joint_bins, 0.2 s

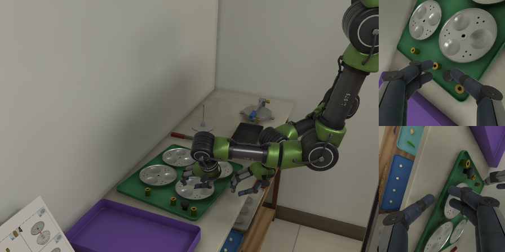R joints -58 7 80 -7 -87 29, 403 169 81, 63 26 -73, 60 42 68, 22, tips 0 -20 145, 12 19 146, -12 19 146. L joints 15 5 87 23 -103 -7, 551 242 114, 57 -29 -77, -82 -31 -49, 28, tips 0 23 145, 12 -22 147, -12 -22 147. Torso joints 826. Base. Camera 78 1397 964, 35 -82 -45, -92 -40 2

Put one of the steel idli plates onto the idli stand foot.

128 128 128 128 128 128 46 128 128 128 128 128 128 128 128 128 128 128 128 128 128 128 57 128 128 128 128 128 128 128 128 128 128 145 84 128
